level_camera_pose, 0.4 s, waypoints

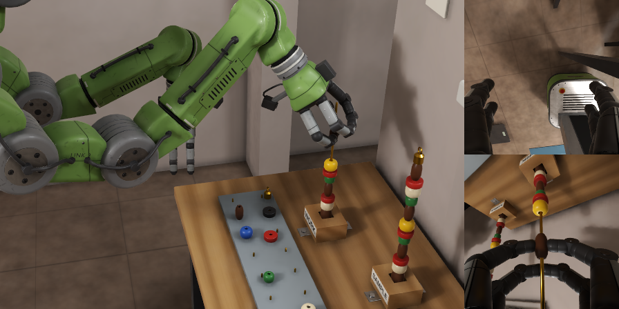R 201 628 1036, 63 76 -18, 27 0 96, 10, tips 18 -13 129, 18 13 130, -18 6 130, -18 -6 130. L -108 839 1318, 0 100 0, 3 0 -100, 126, tips 18 74 147, 18 -74 147, -18 -74 147, -18 74 147. Base. Camera 843, 0 54 84, 100 0 0
R550657509563576482527500596010t500500500i500500500m500500500r500500500 L473710580500600500503500400126t500500500i500500500m500500500r500500500 B500500500

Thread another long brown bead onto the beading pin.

R550666509563576482527500596000t500512493i500482488m500480485r500520485 L473710580500600500502500400126
